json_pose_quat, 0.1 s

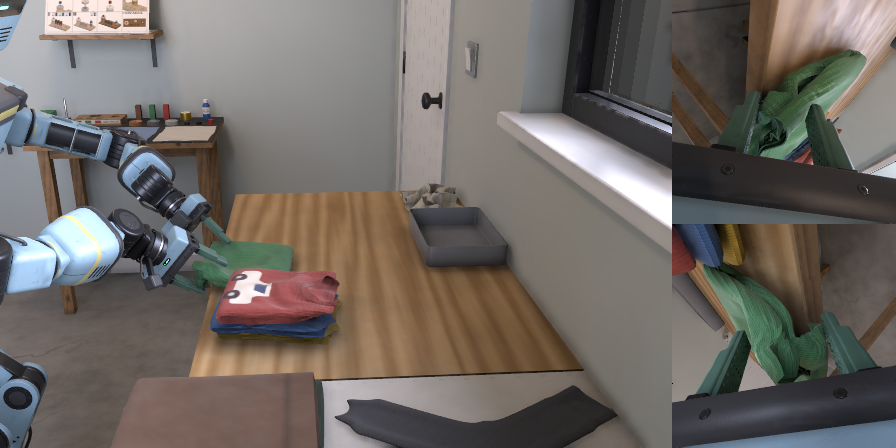R 617 -81 30, 72 36 -60, -64 1 -77, 68. L 616 57 29, 71 -35 -61, 66 1 75, 44. Base. Camera 819 -1295 602, 4 93 -36, 100 -5 0
{"right": {"position": [0.617, -0.081, 0.030], "rotation": [0.413, -0.683, 0.576, -0.175], "gripper": 0.068}, "left": {"position": [0.616, 0.057, 0.029], "rotation": [0.404, 0.681, 0.586, 0.170], "gripper": 0.044}, "base": [0.000, 0.000, 0.000]}

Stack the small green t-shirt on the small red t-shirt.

{"right": {"position": [0.619, -0.081, 0.028], "rotation": [0.416, -0.682, 0.574, -0.178], "gripper": 0.076}, "left": {"position": [0.615, 0.057, 0.027], "gripper": 0.034}}
